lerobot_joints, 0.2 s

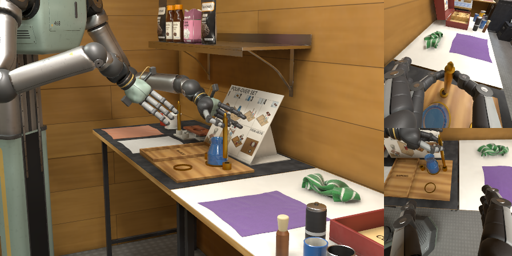R joints 21 37 -24 112 -65 -30 150, 551 -99 1055, 44 55 -71, 79 -62 1, 126, tips 0 -75 145, 23 74 147, 0 74 147, -23 74 147. L joints 16 20 -16 83 -30 -21 114, 705 137 983, 75 -47 -47, -53 -85 0, 11, tips 0 17 144, 23 -78 145, 0 -12 145, -23 -82 144. Torso joints 912. Base. Camera 1241 -1574 1333, -36 91 -20, 93 36 -1
{"right_j1.pos": 21.1, "right_j2.pos": 36.5, "right_j3.pos": -24.2, "right_j4.pos": 112.2, "right_j5.pos": -65.3, "right_j6.pos": -30.1, "right_j7.pos": 149.8, "right_grip.pos": 100, "right_thumb_x.pos": 0.0, "right_thumb_y.pos": -75.3, "right_thumb_z.pos": 145.1, "right_index_x.pos": 23.0, "right_index_y.pos": 73.7, "right_index_z.pos": 146.7, "right_middle_x.pos": 0.0, "right_middle_y.pos": 73.7, "right_middle_z.pos": 146.7, "right_ring_x.pos": -23.0, "right_ring_y.pos": 73.7, "right_ring_z.pos": 146.7, "left_j1.pos": 16.0, "left_j2.pos": 19.9, "left_j3.pos": -16.2, "left_j4.pos": 82.6, "left_j5.pos": -30.2, "left_j6.pos": -20.8, "left_j7.pos": 114.4, "left_grip.pos": 9, "left_thumb_x.pos": 0.0, "left_thumb_y.pos": 17.2, "left_thumb_z.pos": 143.6, "left_index_x.pos": 23.0, "left_index_y.pos": -78.1, "left_index_z.pos": 145.2, "left_middle_x.pos": 0.0, "left_middle_y.pos": -11.7, "left_middle_z.pos": 145.3, "left_ring_x.pos": -23.0, "left_ring_y.pos": -82.3, "left_ring_z.pos": 143.5, "t1.pos": 912.5, "forward.pos": 0.0, "left.pos": 0.0, "turn_left.pos": 0.0}

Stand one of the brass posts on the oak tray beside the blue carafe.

{"right_j1.pos": 21.0, "right_j2.pos": 36.6, "right_j3.pos": -24.1, "right_j4.pos": 112.4, "right_j5.pos": -65.3, "right_j6.pos": -30.1, "right_j7.pos": 149.8, "right_grip.pos": 100, "right_thumb_x.pos": 0.0, "right_thumb_y.pos": -75.3, "right_thumb_z.pos": 145.1, "right_index_x.pos": 23.0, "right_index_y.pos": 73.6, "right_index_z.pos": 146.8, "right_middle_x.pos": 0.0, "right_middle_y.pos": 73.6, "right_middle_z.pos": 146.8, "right_ring_x.pos": -23.0, "right_ring_y.pos": 73.6, "right_ring_z.pos": 146.8, "left_j1.pos": 17.5, "left_j2.pos": 20.3, "left_j3.pos": -16.2, "left_j4.pos": 79.8, "left_j5.pos": -32.1, "left_j6.pos": -18.7, "left_j7.pos": 114.0, "left_grip.pos": 0, "left_thumb_x.pos": 0.0, "left_thumb_y.pos": 0.9, "left_thumb_z.pos": 136.6, "left_index_x.pos": 23.0, "left_index_y.pos": -77.8, "left_index_z.pos": 145.3, "left_middle_x.pos": 0.0, "left_middle_y.pos": 13.4, "left_middle_z.pos": 132.3, "left_ring_x.pos": -23.0, "left_ring_y.pos": -82.0, "left_ring_z.pos": 143.7, "t1.pos": 912.5, "forward.pos": 0.0, "left.pos": 0.0, "turn_left.pos": 0.0}
